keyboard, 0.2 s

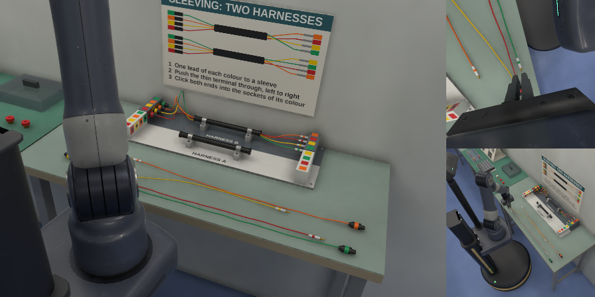R -275 636 862, -1 100 1, -36 0 -93, 7. Base. Camera 691, 3 55 83, 100 -6 0

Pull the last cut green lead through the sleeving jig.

> d28 f5 s11
